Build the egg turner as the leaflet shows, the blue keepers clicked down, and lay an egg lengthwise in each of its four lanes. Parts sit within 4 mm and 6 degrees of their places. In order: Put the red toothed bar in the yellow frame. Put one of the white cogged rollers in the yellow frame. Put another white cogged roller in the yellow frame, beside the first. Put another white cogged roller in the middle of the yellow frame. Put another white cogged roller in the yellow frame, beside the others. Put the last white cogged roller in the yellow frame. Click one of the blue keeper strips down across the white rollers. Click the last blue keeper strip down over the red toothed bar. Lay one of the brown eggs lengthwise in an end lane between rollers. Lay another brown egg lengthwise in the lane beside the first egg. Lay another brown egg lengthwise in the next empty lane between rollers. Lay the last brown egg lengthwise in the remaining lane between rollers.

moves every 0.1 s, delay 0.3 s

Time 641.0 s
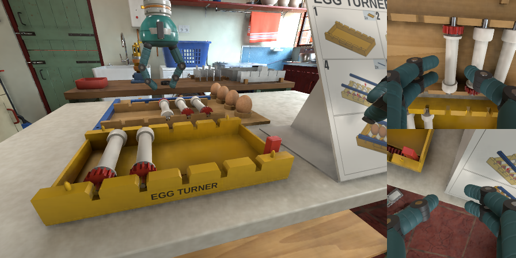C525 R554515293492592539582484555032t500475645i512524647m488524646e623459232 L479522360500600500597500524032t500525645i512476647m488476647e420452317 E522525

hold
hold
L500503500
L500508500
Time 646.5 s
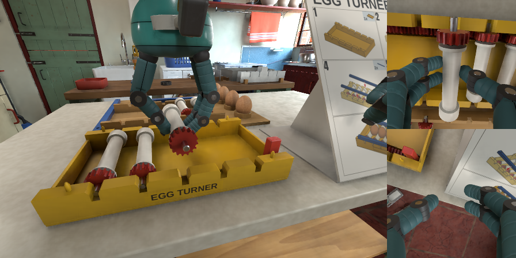C525 R554515293492592539582484555032t500475645i512524647m488524646e623459232 L494526302500600500403500476016t500517645i512483646m488483647e423454318 E522525

hold
hold
L500501502
L499503503501500500500
L499507504
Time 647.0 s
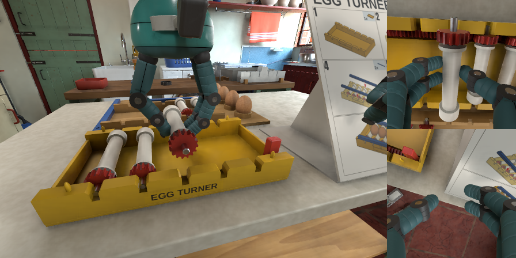C525 R554515293492592539582484555032t500475645i512524647m488524646e623459232 L494526301500600500403500477016t500517645i512483646m488483647e423454319 E522525

L499511504501500500500
L499515503501500500500
L499516502
L500515501
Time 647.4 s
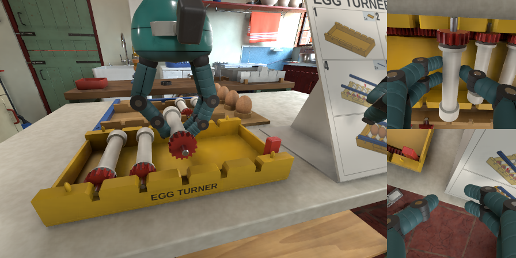C525 R554515293492592539582483555032t500475645i512524647m488524646e623459232 L494528302500600501403500477016t500517645i512483646m488483647e423455319 E522525

L500512500
L500508500
L500505500
hold
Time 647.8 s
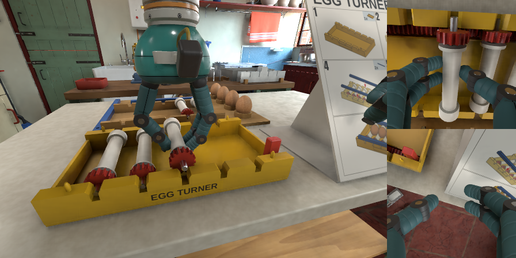C525 R554515293492592539582483555032t500475645i512524647m488524646e623459232 L494534303500600501403500477016t500517645i512483646m488483647e423459319 E522525

hold
hold
Lt500493497i500506498m500507497
Lt500499500i500501500m500501500
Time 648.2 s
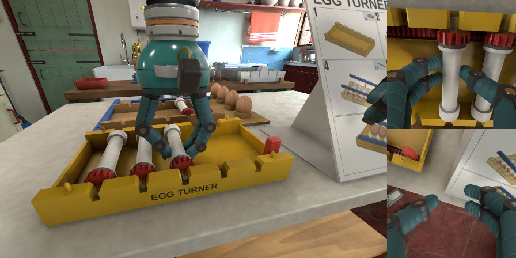C525 R554515293492592539582483555032t500475645i512524647m488524646e623459232 L493537303500600501403500477016t500517645i512483646m488483647e424460320 E522525

Lt500501500i500498500m500498500
Lt500502500i500497500m500497500
Lt500503500i500496500m500496500
Lt500505500i500495500m500494500
Lt500505500
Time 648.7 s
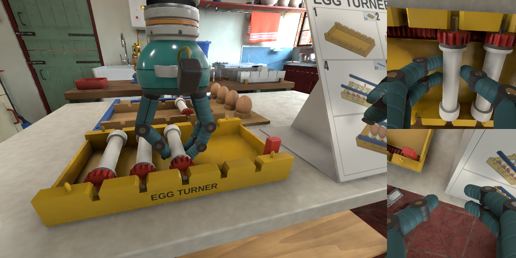C525 R554515293492592539582484555032t500475645i512524647m488524646e623459232 L494537304500600501403500477019t500519645i512482647m488482647e424460319 E522525

Lm500497500
hold
hold
L500498500
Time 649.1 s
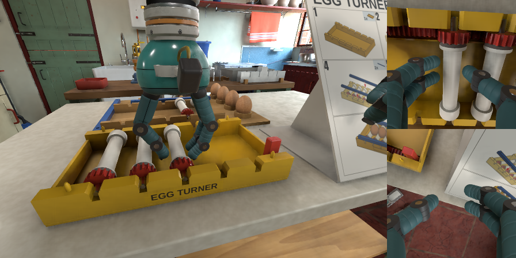C525 R554515293492592539582484555032t500475645i512524647m488524646e623459232 L494537304500600501403500477029t500523645i512477647m488477647e424460319 E522525

L500495500
L500489501500498500500
L500482503500494500500
L500477508500486500500e496484497
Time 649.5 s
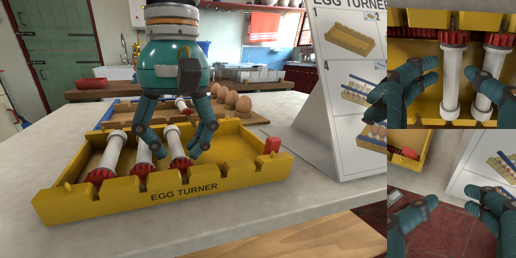C525 R554515293492592539582484555032t500475645i512524647m488524646e623459232 L494536304500600501403500477031t500525645i512476647m488476647e424460319 E522525

L500475514500476500500e496482496
L499477520500467500500
L499481524500460500500
L499488525500457500500
